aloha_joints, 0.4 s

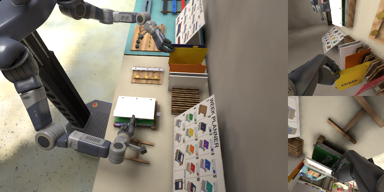R joints 50 44 -61 60 91 -95 89, 489 -155 112, -7 100 2, -9 2 -100, 0, tips 14 36 125, 23 49 125, 5 51 124, -10 43 56, -22 42 51. L joints 74 51 -78 96 76 -41 -98, 595 275 217, 85 16 -50, -18 98 1, 0, tips 15 -42 124, 24 -53 125, 7 -53 125, -10 -40 60, -21 -40 54. Torso joints 628. Base. Camera 694 -528 956, -19 52 -84, 96 28 -5
[1.286, 0.889, -1.360, 1.675, 1.326, -0.710, -1.705, 0.00, 0.015, -0.042, 0.124, 0.024, -0.053, 0.125, 0.007, -0.053, 0.125, -0.010, -0.040, 0.060, -0.021, -0.040, 0.054, 0.866, 0.770, -1.062, 1.052, 1.595, -1.650, 1.548, 0.00, 0.014, 0.036, 0.125, 0.023, 0.049, 0.125, 0.005, 0.051, 0.124, -0.010, 0.043, 0.056, -0.022, 0.042, 0.051, 0.628, 0.000, 0.000, 0.000]

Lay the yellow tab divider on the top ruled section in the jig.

[1.222, 1.094, -1.213, 1.746, 1.362, -0.832, -1.481, 0.00, 0.018, -0.068, 0.112, 0.020, -0.039, 0.120, 0.005, -0.041, 0.118, -0.010, -0.041, 0.058, -0.021, -0.041, 0.052, 0.856, 0.774, -1.063, 1.031, 1.596, -1.651, 1.530, 0.00, 0.019, 0.061, 0.115, 0.021, 0.043, 0.122, 0.006, 0.044, 0.121, -0.010, 0.043, 0.056, -0.021, 0.041, 0.052, 0.628, 0.000, 0.000, 0.000]
